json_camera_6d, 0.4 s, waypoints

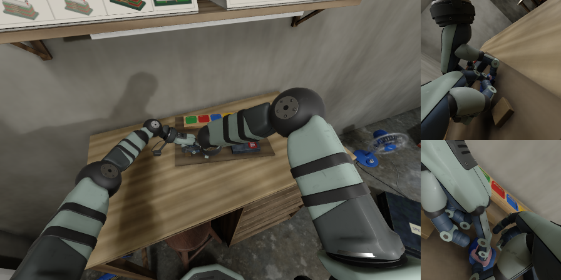R -12 36 735, -8 57 82, 12 -81 58, 36, tips 13 6 94, 13 73 94, 5 36 63, -8 34 55. L -68 53 743, 32 64 70, -95 24 21, 0, tips 27 -66 79, 24 -96 100, 5 -34 54, -8 -32 49. Base. Head -8 48. Camera 590, 0 -67 -74
{"right": {"position": [-0.012, 0.036, 0.735], "rotation": [-0.990, -0.142, 0.006, 0.120, -0.807, 0.579], "gripper": 0.036, "thumb": [0.013, 0.006, 0.094], "index": [0.013, 0.073, 0.094], "middle": [0.005, 0.036, 0.063], "ring": [-0.008, 0.034, 0.055]}, "left": {"position": [-0.068, 0.053, 0.743], "rotation": [0.039, 0.729, -0.683, -0.948, 0.244, 0.206], "gripper": 0.000, "thumb": [0.027, -0.066, 0.079], "index": [0.024, -0.096, 0.100], "middle": [0.005, -0.034, 0.054], "ring": [-0.008, -0.032, 0.049]}, "base": [0.000, 0.000, 0.000], "head": [-0.139, 0.837]}

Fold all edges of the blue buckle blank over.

{"right": {"position": [-0.013, 0.034, 0.728], "rotation": [-0.990, -0.142, 0.007, 0.120, -0.807, 0.579], "gripper": 0.033, "thumb": [0.012, 0.008, 0.093], "index": [0.013, 0.071, 0.092], "middle": [0.005, 0.036, 0.063], "ring": [-0.008, 0.034, 0.055]}, "left": {"position": [-0.068, 0.066, 0.747], "rotation": [0.039, 0.722, -0.691, -0.964, 0.209, 0.164], "gripper": 0.000, "thumb": [0.027, -0.065, 0.080], "index": [0.022, -0.063, 0.106], "middle": [0.005, -0.034, 0.055], "ring": [-0.008, -0.032, 0.049]}, "base": [0.000, 0.000, 0.000], "head": [-0.139, 0.837]}
